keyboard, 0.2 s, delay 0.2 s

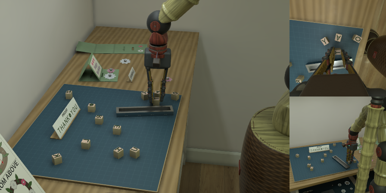R 49 765 1445, -1 100 0, 100 1 -4, 23. Base. Camera 811, 0 47 88, 100 -1 0

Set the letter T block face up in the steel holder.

> a1 r3 x6
